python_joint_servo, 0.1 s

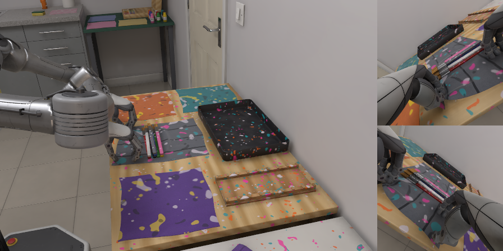R joints 80 48 -86 128 -137 84 -77, 490 -87 816, 2 1 -100, 100 0 2, 42, tips 14 22 134, 25 80 135, 6 81 135, -12 79 131. L joints 40 41 -62 138 19 -102 84, 502 95 815, 0 -5 -100, -100 1 0, 0, tips 19 -51 131, 25 -59 135, 6 -59 134, -11 -56 131. Torso joints 632. Base. Camera 524 -1008 1427, 17 85 -49, 97 -22 -4
right.servo_j([1.401, 0.845, -1.496, 2.240, -2.399, 1.459, -1.336])
right.gripper.move(0.042)
right.move_thumb(0.014, 0.022, 0.134)
right.move_index(0.025, 0.080, 0.135)
right.move_middle(0.006, 0.081, 0.135)
right.move_ring(-0.012, 0.079, 0.131)
left.servo_j([0.704, 0.708, -1.088, 2.406, 0.327, -1.777, 1.470])
left.gripper.move(0.000)
left.move_thumb(0.019, -0.051, 0.131)
left.move_index(0.025, -0.059, 0.135)
left.move_middle(0.006, -0.059, 0.134)
left.move_ring(-0.011, -0.056, 0.131)
torso.move(0.632)
base.move(0.000, 0.000, 0.000)

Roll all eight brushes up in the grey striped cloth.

right.servo_j([1.396, 0.843, -1.500, 2.240, -2.414, 1.460, -1.331])
right.gripper.move(0.021)
right.move_thumb(0.015, 0.040, 0.130)
right.move_index(0.024, 0.071, 0.133)
right.move_middle(0.006, 0.075, 0.134)
right.move_ring(-0.012, 0.075, 0.131)
left.servo_j([0.702, 0.708, -1.089, 2.402, 0.327, -1.774, 1.470])
left.move_thumb(0.020, -0.069, 0.122)
left.move_index(0.022, -0.046, 0.129)
left.move_middle(0.006, -0.054, 0.132)
left.move_ring(-0.011, -0.057, 0.131)
